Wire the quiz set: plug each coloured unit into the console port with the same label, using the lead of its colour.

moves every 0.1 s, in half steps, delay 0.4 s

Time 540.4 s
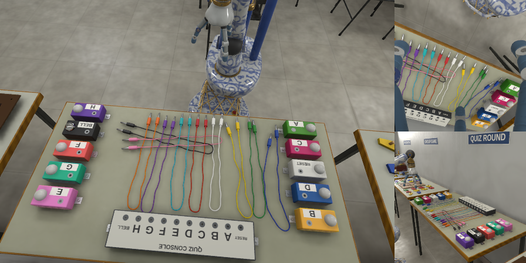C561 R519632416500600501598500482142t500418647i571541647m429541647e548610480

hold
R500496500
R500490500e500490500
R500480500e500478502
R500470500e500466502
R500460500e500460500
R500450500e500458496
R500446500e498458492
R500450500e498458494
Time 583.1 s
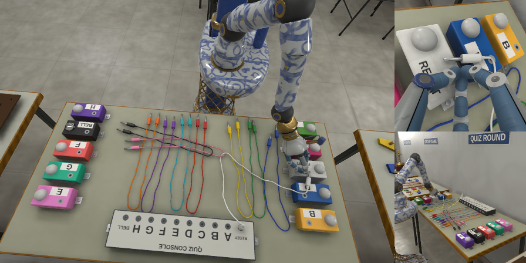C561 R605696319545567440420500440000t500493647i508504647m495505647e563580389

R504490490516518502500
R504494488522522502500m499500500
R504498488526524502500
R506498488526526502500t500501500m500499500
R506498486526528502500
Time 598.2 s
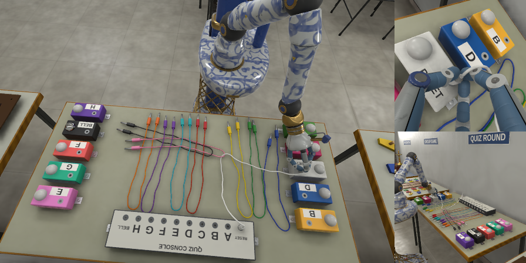C561 R605693320535565433411501454006t500491645i506506646m490512644e570578394

R486486524t500495501i511505501m496499501
R475480542t500501500i508503501e494472530
R465476564506504502500m501499499
R457474577514506504500i498499500
R455476581522510506500i495498500
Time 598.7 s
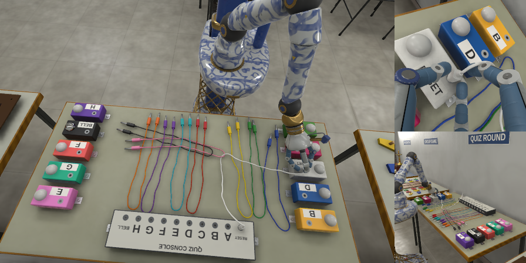C561 R604693320535567434411500454030t500475647i518511646m481513647e569577395

R455482573530514506500t500501500
R461488563534516508500
R463494556536518508500
R467498548536518508500
R467500546538518511500
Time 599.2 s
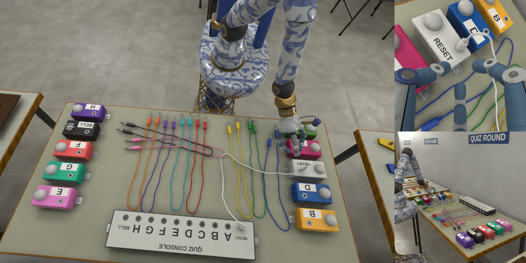C561 R595687337530573438409502458033t500476647i523513647m480511646e563566407

R467502544538516511500
R467506546538516509500
R467520544536518508500
R467536544536518508500
R469550544536516508500
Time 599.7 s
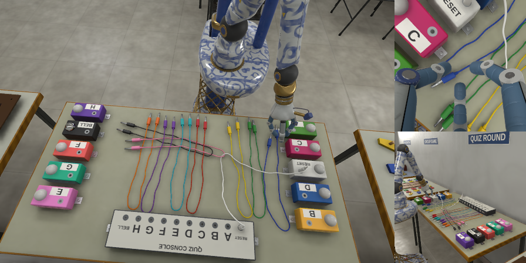C561 R585685352516590460404505474031t500477647i521512647m480511646e558559417

R469556542536516508500
R474556536530514508500
R480550528522510506500
R488536516514506504500
R494524508
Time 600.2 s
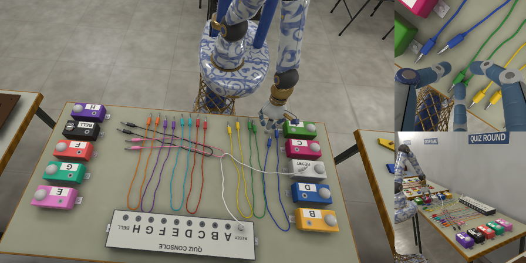C561 R576692365505599489401504490031t500477647i521512647m480511646e558561413

R498512502502502500500
hold
hold
R500498500
hold
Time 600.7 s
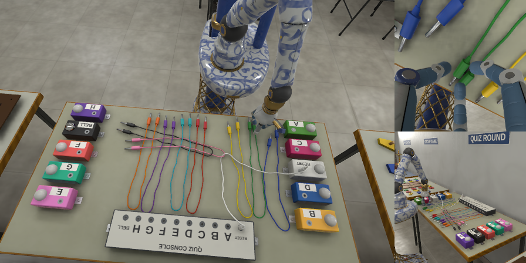C561 R571704371500600507400500499031t500477647i521512647m480511646e561568403

hold
R498502502
R496506504
R494512508
R492516510
R494516508
R496514504
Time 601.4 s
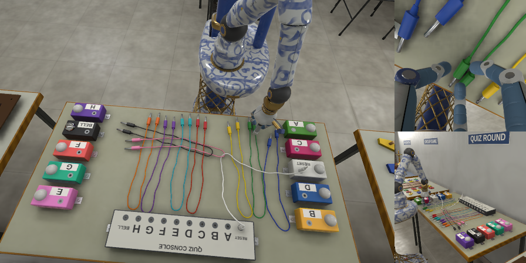C561 R571704372500600507400500499031t500477647i521512647m480511646e561568402

R498508502
R498504502
R494502502
R490502504m499502501
R490504506
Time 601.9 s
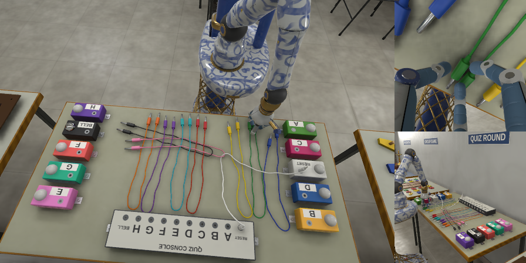C561 R569708373500600507400500499030t500477647i521512647m480510646e561570400

R492508506
R498510502
R502508500t500503500i497498500m502499500
R504506500t500501500i492495500m507496500
R504506500i493496500
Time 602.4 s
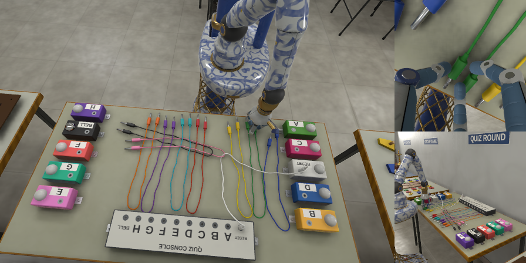C561 R568709374500600507400500499031t500477647i521512647m480511646e560570399

Rt500506498i494496497m507496497
R502504502t500514495i488493493m513493493
R500504502t500520491i482489487m519489487
Ri483489489
hold
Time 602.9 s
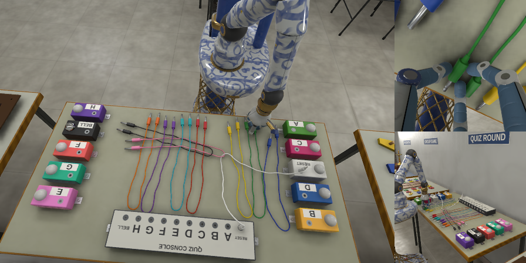C561 R568711374500600507400500499022t500478647i515509647m484509647e561571398

Rm514489491
Ri486489491m513489491
Rt500517492
hold
hold
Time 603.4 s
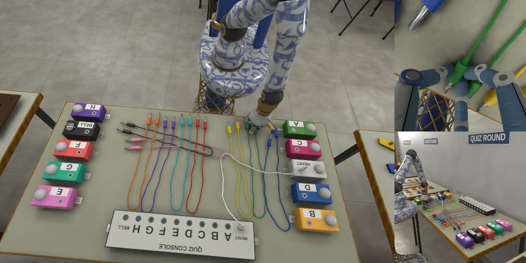C561 R568711375500600507400500499013t500482646i510508644m490508644e561572398

R500492498
R500478494e492486514
R502452488498500500500e486472532
R504430484496498500500
R510414480490494500500
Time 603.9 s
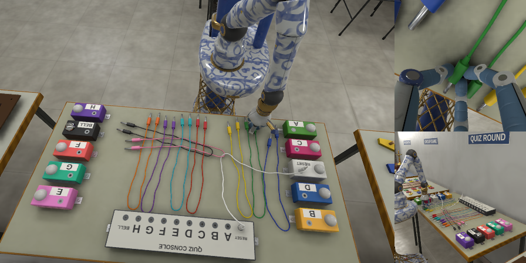C561 R568711375500600507400500499013t500482646i510508644m490508644e561572398

R518408474482490498500t500518491i487488491m513488491
R524412472476484496500
R530416472470482496500
R532426472468480498500
R532436470468478498500
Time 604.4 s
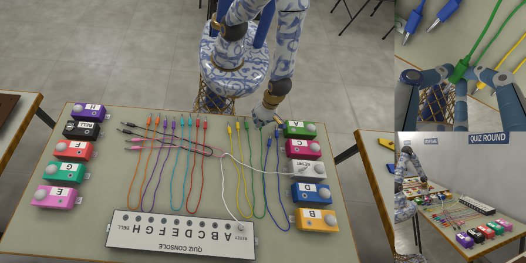C561 R570695370501600501400501496013t500482646i510508644m490508644e557563408

R532454466468478496500
R530470466468478496500m512487491
R530484466470476498500
R532494466470476498500t500517492i485490490m515490490
R532500466470474496500
